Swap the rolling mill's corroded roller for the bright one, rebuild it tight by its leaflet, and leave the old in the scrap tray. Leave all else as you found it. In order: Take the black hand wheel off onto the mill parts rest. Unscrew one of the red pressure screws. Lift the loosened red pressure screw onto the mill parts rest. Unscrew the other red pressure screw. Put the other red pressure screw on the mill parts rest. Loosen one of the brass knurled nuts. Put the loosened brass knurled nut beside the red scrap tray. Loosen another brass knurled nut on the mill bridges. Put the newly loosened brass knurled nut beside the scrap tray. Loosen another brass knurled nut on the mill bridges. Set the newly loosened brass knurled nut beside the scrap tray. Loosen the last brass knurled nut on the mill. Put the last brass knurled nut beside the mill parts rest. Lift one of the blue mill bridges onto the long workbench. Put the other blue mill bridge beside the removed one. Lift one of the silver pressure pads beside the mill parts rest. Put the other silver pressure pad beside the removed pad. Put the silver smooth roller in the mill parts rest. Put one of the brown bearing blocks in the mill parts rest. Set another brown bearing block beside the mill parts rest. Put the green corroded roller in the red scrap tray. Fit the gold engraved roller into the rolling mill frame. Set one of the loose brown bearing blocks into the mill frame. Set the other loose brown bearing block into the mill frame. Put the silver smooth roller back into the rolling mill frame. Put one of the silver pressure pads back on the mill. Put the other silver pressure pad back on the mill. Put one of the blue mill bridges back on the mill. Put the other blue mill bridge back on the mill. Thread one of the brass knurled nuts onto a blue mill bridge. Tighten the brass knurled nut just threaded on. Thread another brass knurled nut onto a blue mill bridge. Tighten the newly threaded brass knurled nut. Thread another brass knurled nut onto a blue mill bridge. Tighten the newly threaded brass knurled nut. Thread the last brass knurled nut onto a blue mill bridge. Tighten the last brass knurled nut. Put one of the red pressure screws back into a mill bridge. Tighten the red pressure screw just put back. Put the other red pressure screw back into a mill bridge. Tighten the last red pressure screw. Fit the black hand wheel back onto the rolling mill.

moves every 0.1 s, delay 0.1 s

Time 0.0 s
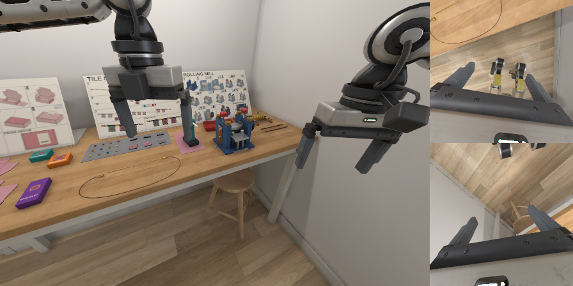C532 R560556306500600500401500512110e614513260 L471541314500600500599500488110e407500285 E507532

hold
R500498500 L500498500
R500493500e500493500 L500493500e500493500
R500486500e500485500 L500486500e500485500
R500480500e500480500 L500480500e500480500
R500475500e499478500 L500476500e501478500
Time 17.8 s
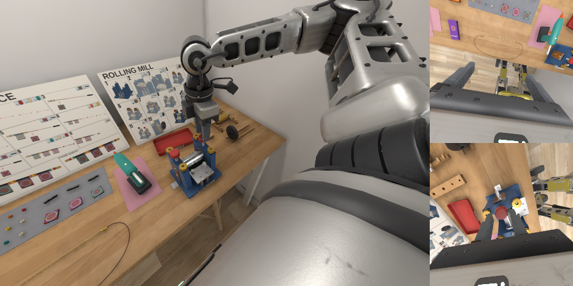C546 R491582329500600500550500413036e562514334 L412535252500600500576500565110e391499185 E460546

R500504500
hold
hold
R500500500500477500464
R500500500500454500500e501501500
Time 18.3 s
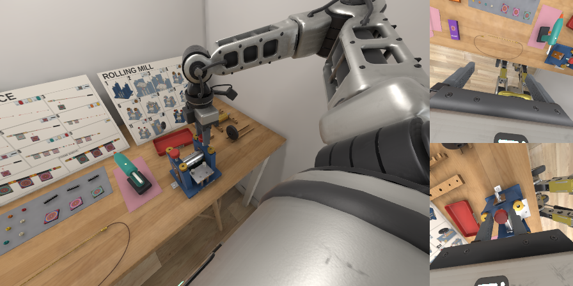C546 R491585329500600500550500413036e561516335 L412535252500600500576500565110e391499185 E460546

R500500500500445500500
R500500500500444500500
R500500500500444500500e500503501
R500500500500444500500
R500500500500444500500
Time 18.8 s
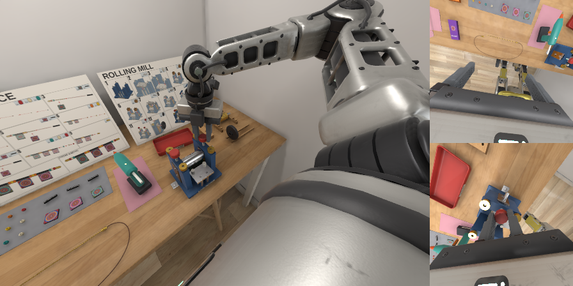C546 R491585329500600500600500491027e561517335 L412535252500600500576500565110e391499185 E460546

R500500500500445500500e500501500
R500500500500445500500
R500500500500444500500
R500500500500444500500
R500500500500445500500e500500500
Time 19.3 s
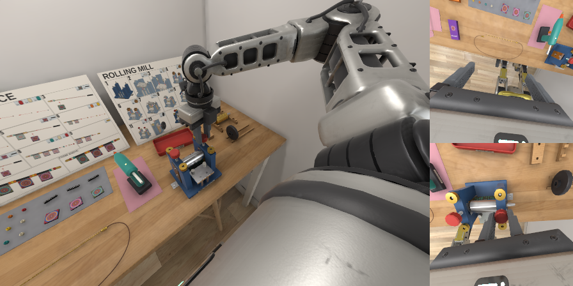C546 R491585329500600500557500582027e562519335 L412536252500600500576500565110e391499185 E460546

R500500500500445500500
R500500500501445500500
R500500500500444500500
R500500500500444500500e500500500
R500500500500445500500
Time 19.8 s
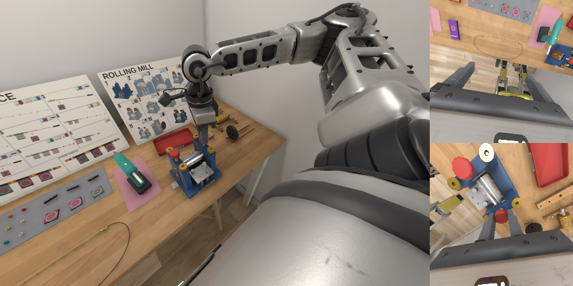C546 R491585329500600500458501591027e562520335 L412535252500600500576500565110e391499185 E460546

R500500500500445500500
R500500500500444500500
R500500500500444500500e501500500
R500500500500445500500
R500500500500445500500
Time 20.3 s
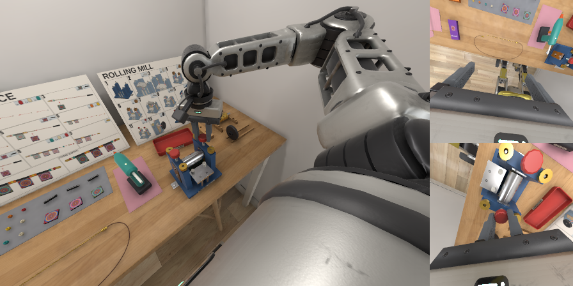C546 R491585329500600500400500509027e562521336 L412535252500600500576500565110e391499185 E460546

R500500500500444500500
R500500500500444500500e501500500
R500500500500444500500
R500500500500448500500
R500500500500468500500
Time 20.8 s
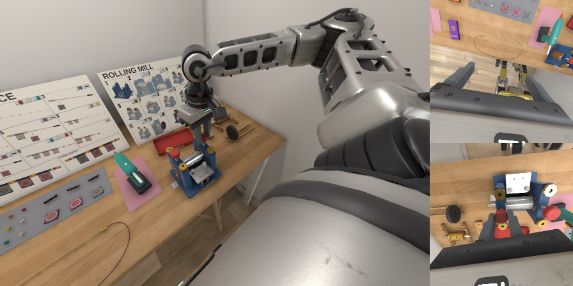C546 R491585329500600500442500419027e562522336 L412535252500600500576500565110e391499185 E460546

R500500500500489500500
hold
hold
R500500500500523500510
R500500500500546500500e500497500
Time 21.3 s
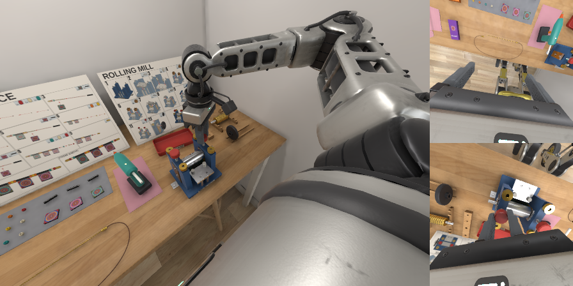C546 R491585329500600500467500406027e562523336 L412535252500600500576500565110e391499185 E460546

R500500500500555500500
R500500500500556501500e500497499
R500500500500556501500
R500499500500555500500
R500500500500555500500e499497500
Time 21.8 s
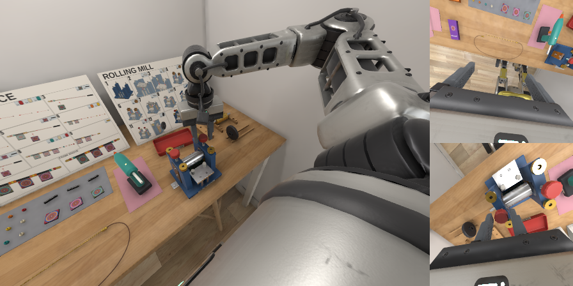C546 R491585329500600500404500473037e562522336 L412536252500600500576500565110e391499185 E460546

R500500500500555500500
R500500500500555500500e500495499
R500500500500556500500
R500500500500556500500
R500500500500555501500
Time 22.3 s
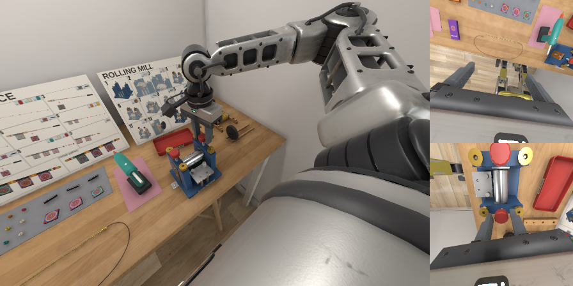C546 R491585329501600500428500570037e561520335 L412535252500600500576500565110e391499185 E460546

R500500500500555501500e501496499
R500500500500556500500
R500500500500556500500
R500500500500555500500
R500500500500555500500e499495499
